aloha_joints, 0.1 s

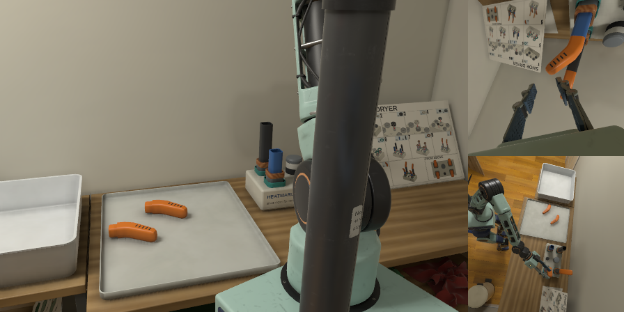R joints 22 29 -38 112 146 29 7, 478 -542 329, 64 -66 -40, 42 73 -54, 51. Torso joints 418. Base. Camera -317 415 608, 77 -52 -35, -56 -83 1
[0.384, 0.507, -0.665, 1.947, 2.540, 0.514, 0.129, 0.37, 0.418, 0.000, 0.000, 0.000]

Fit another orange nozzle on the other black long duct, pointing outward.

[0.352, 0.489, -0.669, 1.900, 2.444, 0.366, 0.097, 0.37, 0.418, 0.000, 0.000, 0.000]
